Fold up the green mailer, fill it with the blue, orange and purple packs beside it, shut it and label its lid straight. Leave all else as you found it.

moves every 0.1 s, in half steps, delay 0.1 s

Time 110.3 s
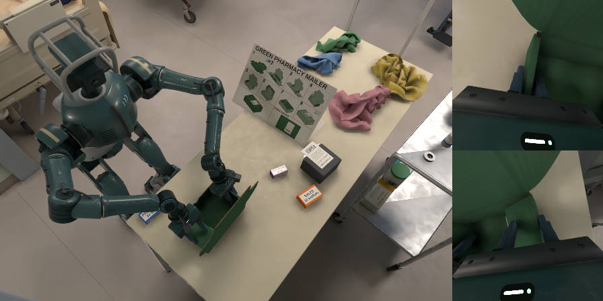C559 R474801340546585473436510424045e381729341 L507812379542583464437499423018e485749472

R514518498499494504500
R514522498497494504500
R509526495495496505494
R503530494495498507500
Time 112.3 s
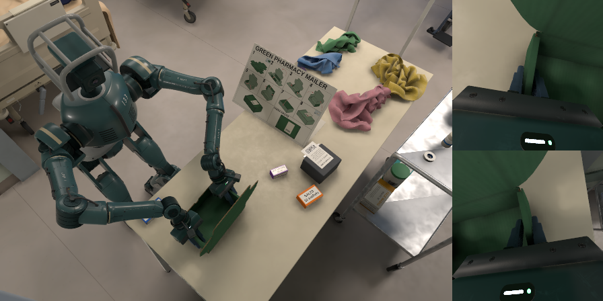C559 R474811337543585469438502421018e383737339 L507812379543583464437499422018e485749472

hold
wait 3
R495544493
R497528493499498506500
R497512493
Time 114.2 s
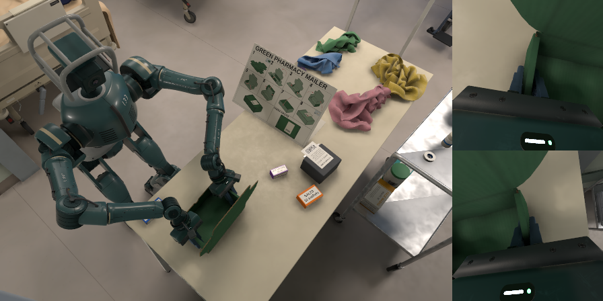C559 R473811336541586468439500421009e383737339 L507812379543583464437499423018e485749472

R504554501
R502554500
R504552499500500498507
hold
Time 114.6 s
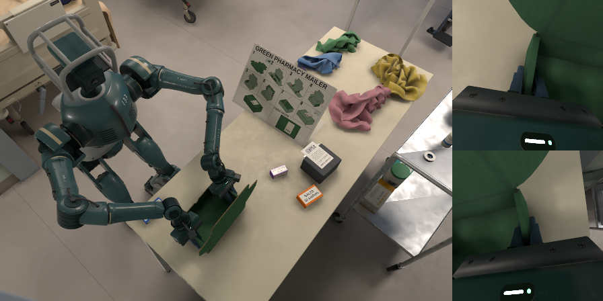C559 R473812336540586469439499421009e384738339 L507812379543583464437499423018e485749472

R504550499
hold
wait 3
R504548499499500496510
R504548499499500496509
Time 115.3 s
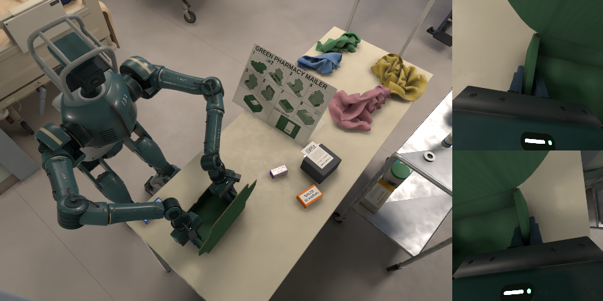C559 R473812336539587470439500421009e384738339 L507812379543583464437499423018e485749472

hold
hold
R505536495 L502522498
R505518495e504498503 L502506498
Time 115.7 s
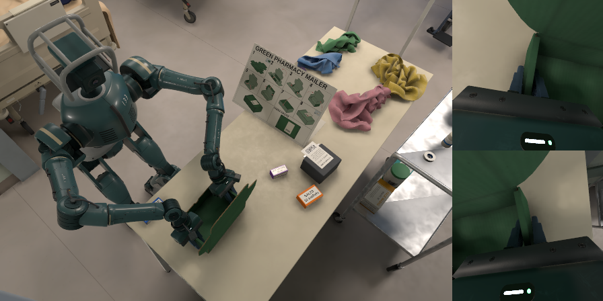C559 R473813337539588472440502420018e383739339 L507812379543583464437499423018e485749472

R505484493e497480504 L502476498
R505440495 L503436496
R498408498493500495500 L504408501
R493402503496498497500 L507406505498502498500
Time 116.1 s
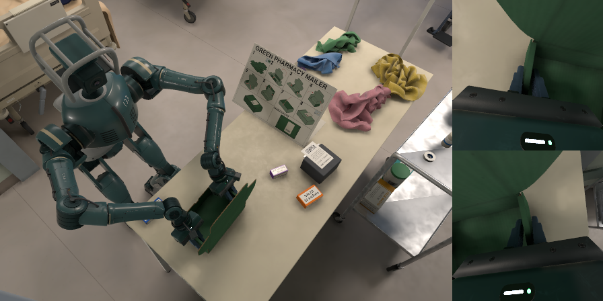C559 R474807336540587471440501420018e382735340 L507806379543583465437500422018e485746473

R487428508498490502540 L526432518502508500540e502466527
R475464518499476504540 L551464536506514503540
R466490527499468506540 L569486551505520505540
R461500529499464508540 L576498556507522507540
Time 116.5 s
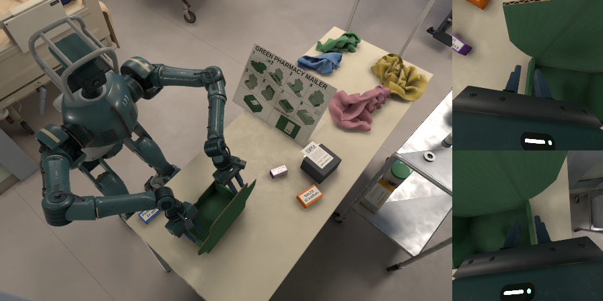C559 R471791338542586473447499415032e376728339 L513790383541583463433501426032e486739478

R461504530499464508532 L578500556507524505540
R459504528499464506500e461498488 L578498556507524505540
R459502530501464506500 L578498558507524505533
R459502530501462508500 L578500560507524505500e504510511
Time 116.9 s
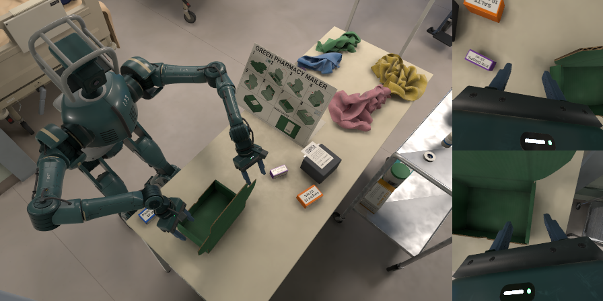C559 R462791345544588483471496404068e367728336 L529789395531587461421501439068e488743488

R459504530501462508500 L578500558507524505500e500506500
R457502530499464508500 L578500558507524505500
R457502530499464508500 L565516550508520503500
R459502530501464508500 L545540535506514503500
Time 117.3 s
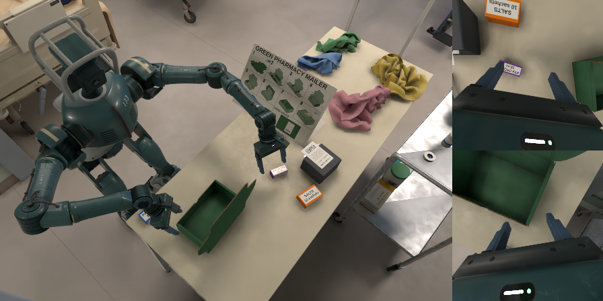C559 R453791351542591495499495400073e359729333 L546789408520590462411500454092e489746488

R457504532501462508500 L527554520504508501500
R457502530499464508500 L511550508
R457502530499464508500 L502534500
R457502530501464508500
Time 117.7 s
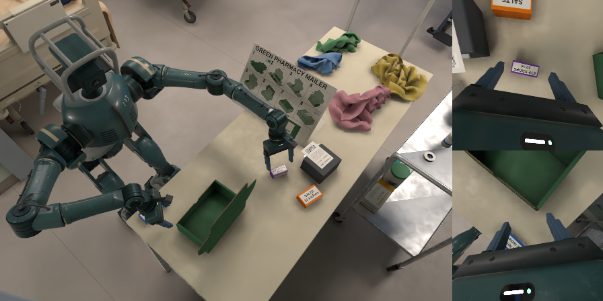C559 R444791358537593505527495404073e353731332 L553798413516591463408500460092e489751484

R455502530501464508500
R455502530499462508500e482500499 L500500500
R455502530499462508500
R457500530501464508500
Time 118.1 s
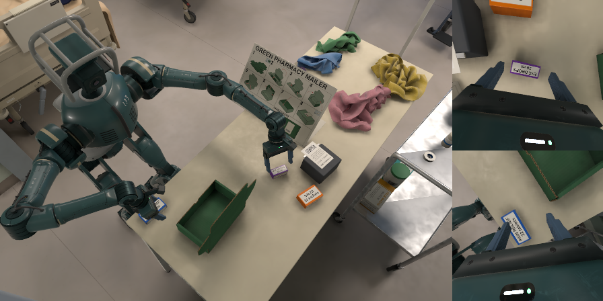C559 R434792364529595514553497415073e349732331 L553800413516591463408500460092e489752484

R462514525501468506500
R471540518499476504500
R484554510499486504500
R493552505
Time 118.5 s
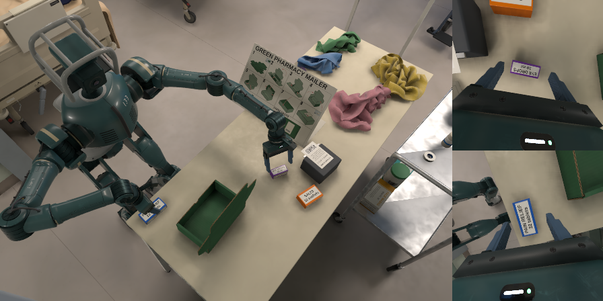C559 R427795370521596519571499429073e346735330 L553800413516591463408500460092e489752484

R498536502
R500516500
hold
hold
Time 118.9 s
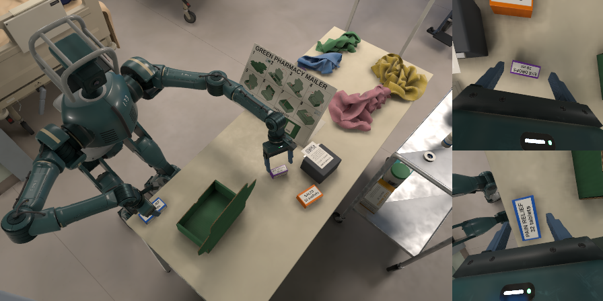C559 R426803370519596520573500431073e347738329 L553800413516591463408500460092e489752484

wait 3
R498498500 L498500502
hold
L500498502
hold
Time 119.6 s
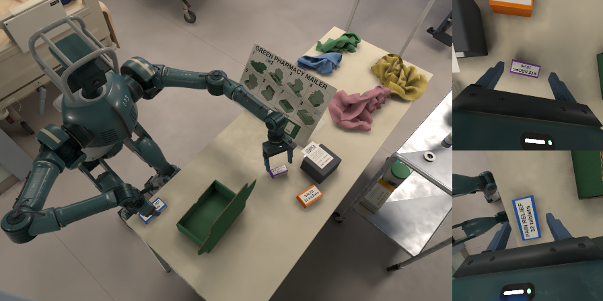C559 R425803370519596520572500431073e347738329 L553800413516591463408500460092e489752485

hold
R498510500 L502510500
R496522501500502500500 L502520500
R496534501e502504498 L502534500
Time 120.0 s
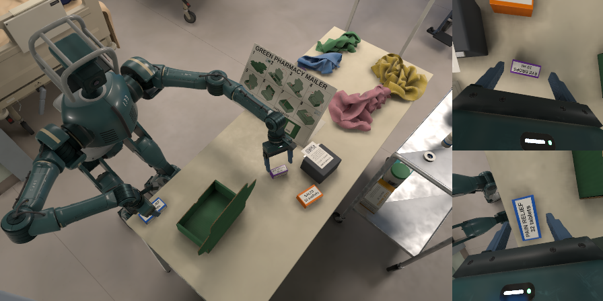C559 R425804370519596520572500431073e347738329 L553801413516591463408500460092e489752485

R496538499 L502542500
R498538498 L502546500
R498534500 L502544500
R500520500 L500526500
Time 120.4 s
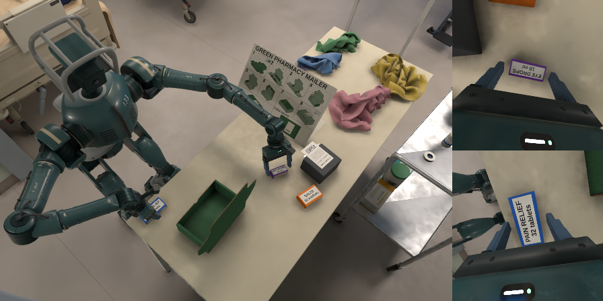C559 R425812370519596520572500430073e348740329 L553810413516591463408500460092e489756484

hold
hold
R500498500500500500497 L500498500500500500497
hold
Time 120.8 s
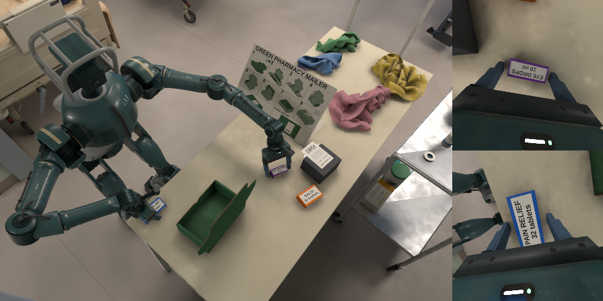C559 R425813370519596520572500430073e348741329 L553812413516591463408500460092e489758484

R500500500500500500497 L500500500500500500497
hold
R500500500500500500497 L500500500500500500497
hold
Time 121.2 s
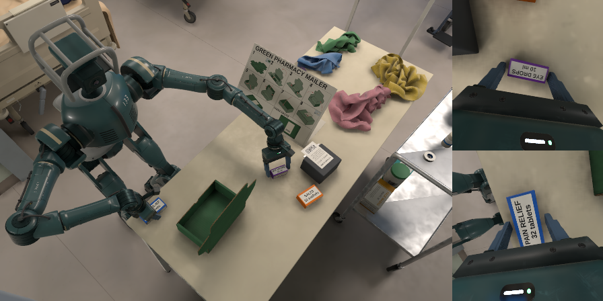C559 R425813370519596520572500430064e348741329 L553812413516591463408500460083e489758484

R500500500500500500497 L500500500500500500497
hold
R500500500500500500497 L500500500500500500497
hold
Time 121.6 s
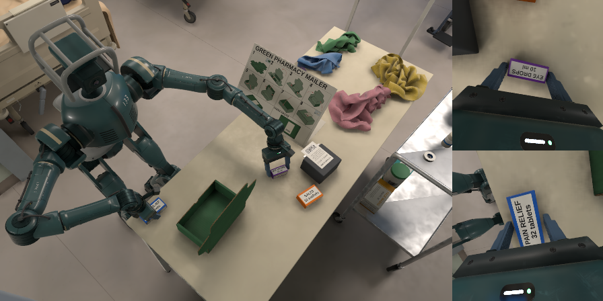C559 R425813370519596520572500431058e348741329 L553812413516591463408500460077e489758484

R500500500500500500497 L500500500500500500497
hold
R500500500500500500497 L500500500500500500497
hold
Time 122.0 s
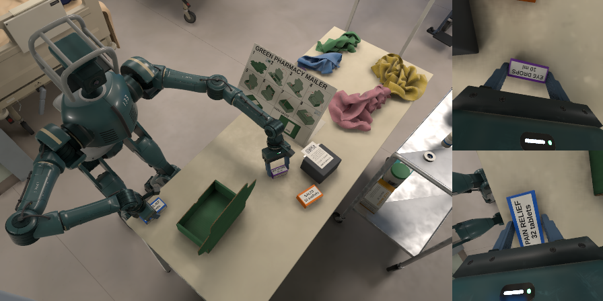C559 R425813370519596520572500431052e348741329 L553812413516591463408500460071e489758484

R500500500500500500497 L500500500500500500497
hold
R500500500500500500497 L500500500500500500497
hold
R500498500500500500497 L500498500500500500497
R500484500500500500497 L500484500500500500497
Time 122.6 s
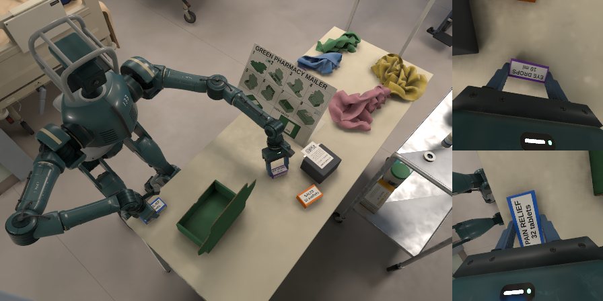C559 R425813370519596520572500431049e348741329 L553812413516591463408500460069e489758484

R500464500500500500497 L502462500
R500434500 L500434500500500500497
R500416500500502500497 L496416499e498452502
R506416499500506500500e493466509 L484414498500496502500
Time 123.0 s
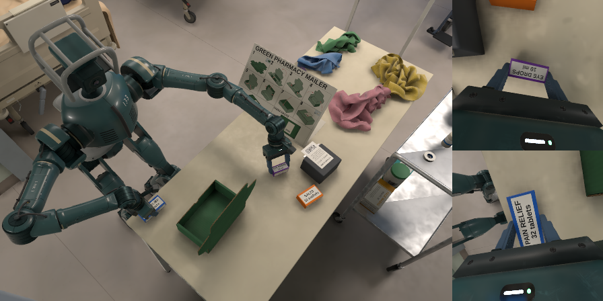C559 R425806370519596520572500430049e347739329 L553804413516591463408500460069e489754484

R515430496500512500500e501468508 L468428497502490502500
R528452492500520500500e515474508 L442452495504482503500
R536474487500528500500e521482505 L420474496505478505500
R543490486500532500500e529484506 L408490494505478505500
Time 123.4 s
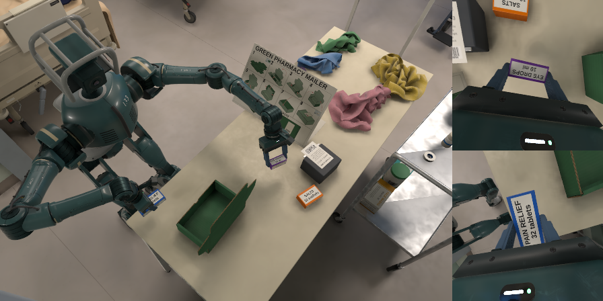C559 R428791369521596518565500424048e347732331 L546789412518592465412500453069e489745490

R547498483500536500500e533484507 L406498494505480505500
R547500483500538500500 L418502494505490505500
R545500483500538500500 L438502495505502505500
R547500483500538500500 L458500494504514503500
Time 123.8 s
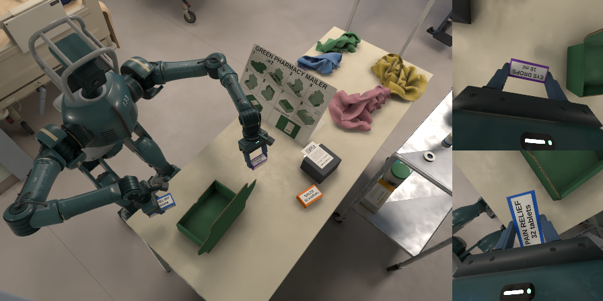C559 R437789366525596512543500410048e354729332 L527788412520594472419500442069e489740497

R547500483500538500500 L473500492504526503500
R547500483500538500500 L483502493502534502500
R547502483500538498500 L489502494502538500500
R547502483500538498500 L493500495502538500500
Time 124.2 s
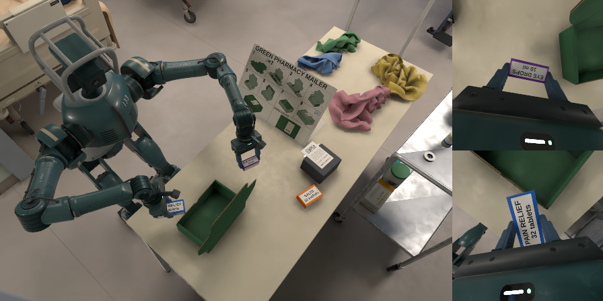C559 R447789362527596505516500401048e363727335 L520788410514595471410500456069e489741497

R545500483500538500500 L493500495502538500500
R545500483498538500500 L493500495500538500500
R545500483498538500500e543484525 L493500495500538500500
R545500483500538500500 L492500497502538500500
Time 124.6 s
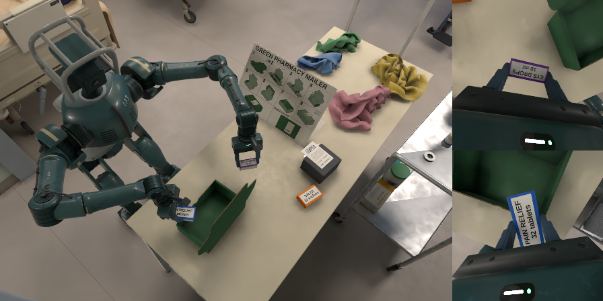C559 R457790358527596497487500401048e372725338 L519788409505595469401500484069e489743496

R545498483500538498500 L492500497502538498500
R545500485500538500500 L492502497502538498500
R545500485500536500500 L491500495502538500500
R543500482500536500500 L492500497502538500500
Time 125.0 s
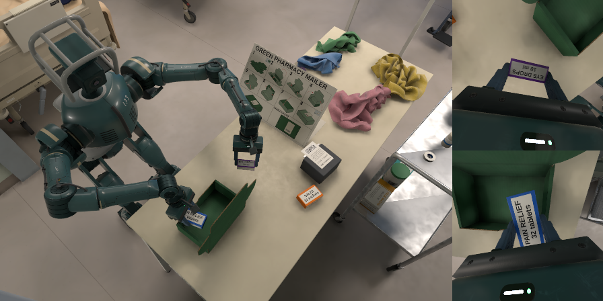C559 R467790354525596489459500409048e382723344 L517788408497596471401501513069e489744493

R539500484500536500500 L492500497500536500500e498496486
R526500492498522498500 L492500497500538500500
R509498497498506498500 L494500497502538498500
L492502497502538498500
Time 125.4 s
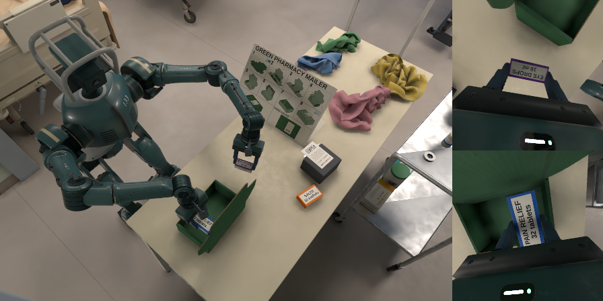C559 R475790351522596483439500420048e390724349 L516788408489596473408500540069e489744490

R500500500500500500500 L492500497502534500500
L496500499500522500500
L498500500500508500500
hold
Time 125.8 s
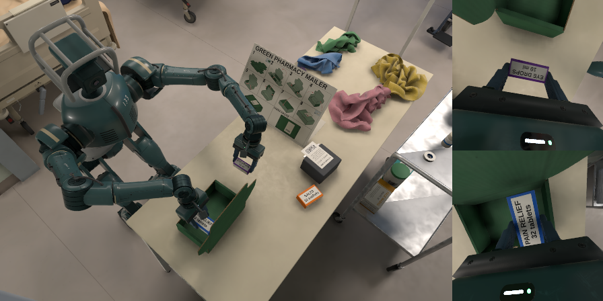C559 R475790351522596483439500421048e390724349 L514788407483596478421500561069e488745485

hold
R502514498
R503532496
R502554498
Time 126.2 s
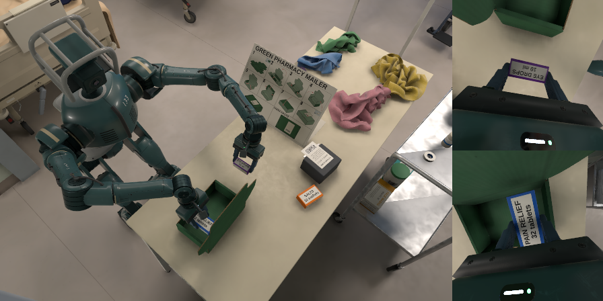C559 R475791351522596483439500421048e390725349 L514788407483596478421500561069e488745485

R502568498
R502572498
R500568500
R500554500
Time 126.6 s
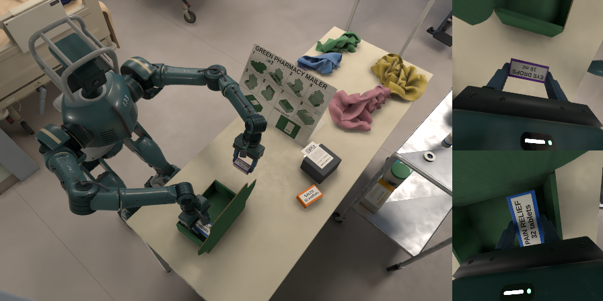C559 R476806351522596483439500421048e393733348 L514788407483596478421500561069e488745485

R500536500
R500516500
R500506500500500500509
hold
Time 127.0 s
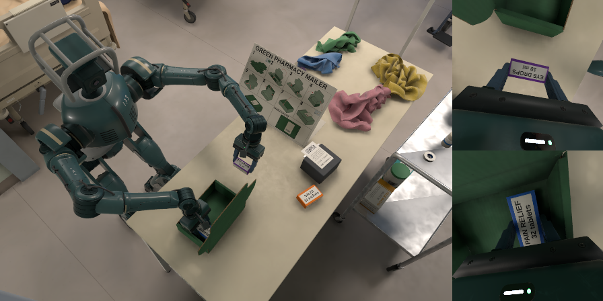C559 R476813351522596483439500421048e394735348 L514788407483596478421500561069e488745485

hold
hold
R500496500
R500482500
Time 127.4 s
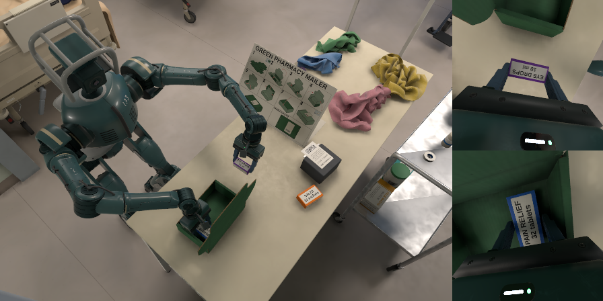C559 R476813351522596483439500421057e394735348 L514788407483596478421500561069e488745485

R500462500
R500432500e489462506
R496410501 L500498500
R490404500
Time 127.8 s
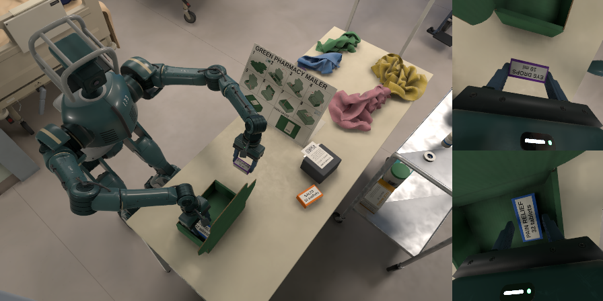C559 R476799351522596483439500421057e392728349 L514788407483596478421500561069e488745485

R476414496500500500497 L497498495
R449438490 L482498473498500502500
R420460484500500500497 L465498448496500501500
R404472479 L452498428495500503500
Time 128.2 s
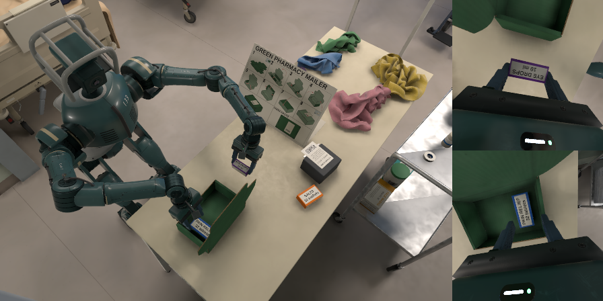C559 R468786350522596483439500421052e385722347 L512788404482596477421500561069e488745484

R402474479498502498497 L444496417495500505500e485498441
R400474481 L439496410493500505500e479492438
R399474483500500500497 L441496410493500503500
R400476481 L441496410493500505500
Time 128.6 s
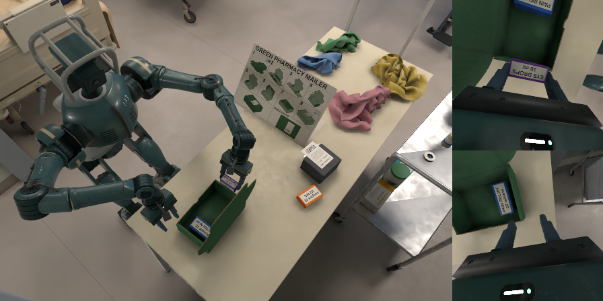C559 R447780346524595482439500421046e364717340 L499787386479594473421500561069e485745472

R406476480500500500497e403504487 L441496410493500505500
R425482485498500500500 L444502415493500505500
R451488492498500500497 L451514426493500503500
R476496496 L471546453
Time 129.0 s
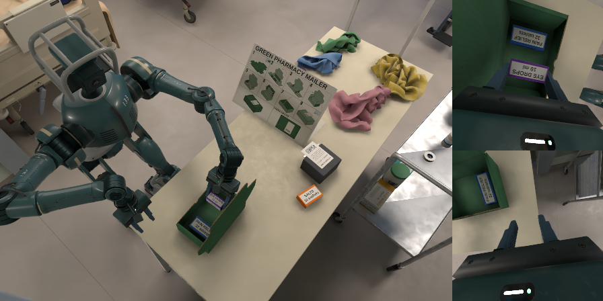C559 R429775342525595481439500421040e343719337 L487787367476592469421499561069e477746456

L489574482
L498588498e507544509
L502586502e507538507
L500566500
